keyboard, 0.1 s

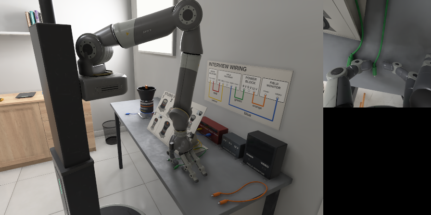R 93 574 759, 2 100 -3, 66 -3 -75, 23, tips 0 -24 158, 30 125 157, 0 22 160, -30 124 158. Base. Camera 579, 0 33 94, 100 -1 0

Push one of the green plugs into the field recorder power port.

> x6 thumb 0 5 0 middle 0 -5 0 ring 0 -1 1
